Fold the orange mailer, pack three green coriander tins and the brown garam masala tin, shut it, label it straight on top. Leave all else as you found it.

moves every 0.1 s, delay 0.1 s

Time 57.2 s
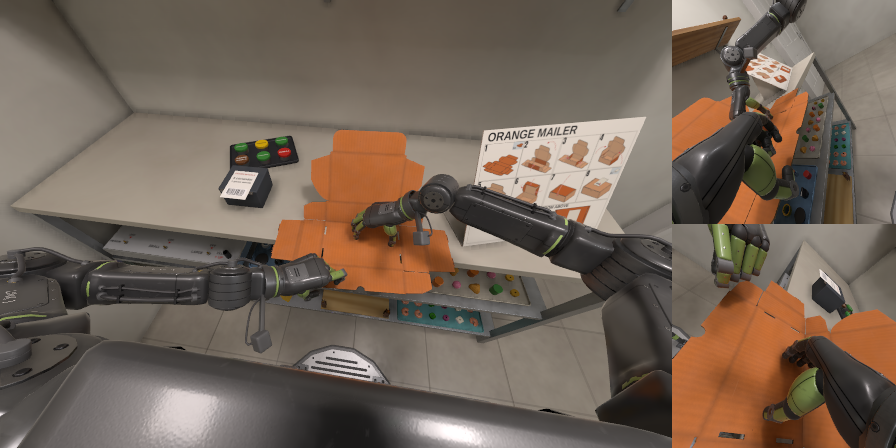C554 R521634333500600499404500529080t515499625i521594626m504595625r487595622l472596607e604578283 L490631299534593514415537463024t516481606i517426608m506457574r490460566l478461560e378583281 E508554

R501506499
R501507498
R501509498
R501512498
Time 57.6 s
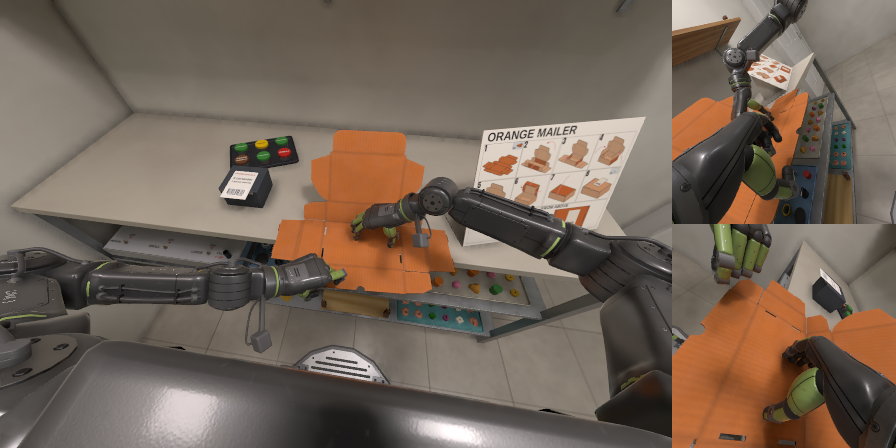C554 R521635334499600500404499529080t515499625i521594626m504594625r487595622l472596607e603579283 L490631300534593514415537463024t516480606i517426608m506457574r490460566l478461560e378583281 E508554

R502513498t500501500
R502514498m499502501
R502515498
Ri500502499m499503501
Rt500503500
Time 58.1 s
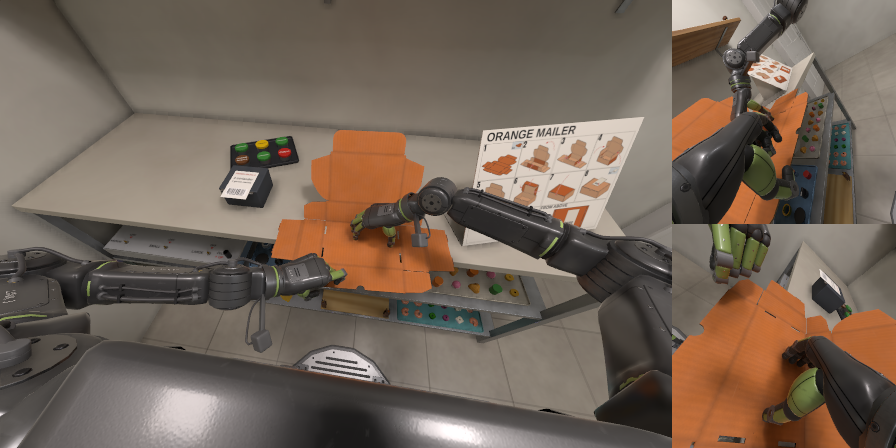C553 R521635335499600501404499529081t515497624i521593626m504593625r487595622l472596607e603579284 L490631300534593514415537463024t516480606i517426608m506457574r490460566l478461560e379583282 E508554

R503515498t500504500m499504502
Rm499505502
hold
R503515498t499506500m499506502 L504506501
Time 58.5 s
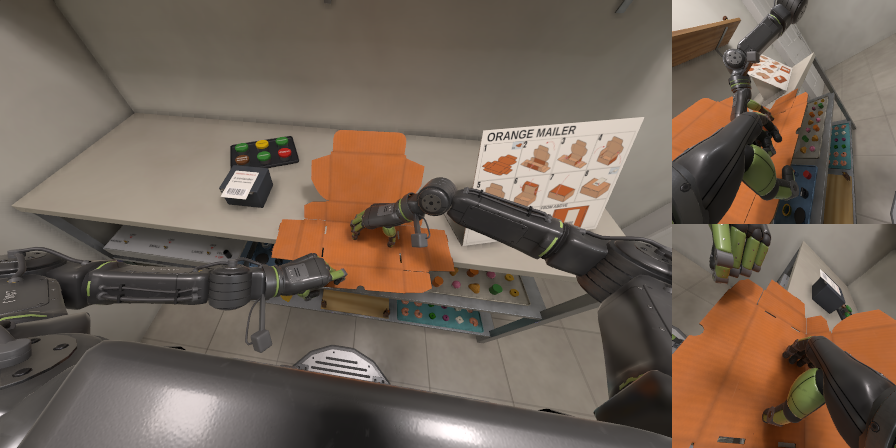C553 R521636335499600501404499529082t515496624i521595625m504592624r487595622l472596607e603579284 L490631300534593514415537463024t516480606i517426608m506457574r490460566l478461560e379583282 E508554

Rt499506501i500499501 L510517502500499500500
Rm499506502 L513523504
Rm499506502 L514523507501499500500
Rt500506501 L511516512e512512506
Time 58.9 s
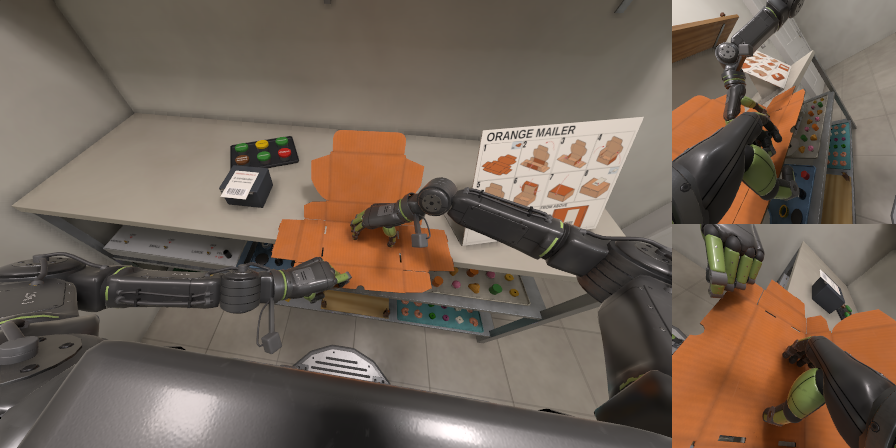C553 R521636335499600501404499529082t515497624i521595625m504593625r487595622l472596607e603579284 L494637301534593515415537463024t516480606i517426608m506457574r490460566l478461560e382589283 E508554

Rt500507501m498507502 L507507516500498499500e508503508
L503496515e503497508
R502516498m498508502 L501486510500498500500e500493508
Rt499508501 L500480507t501500500e499490508
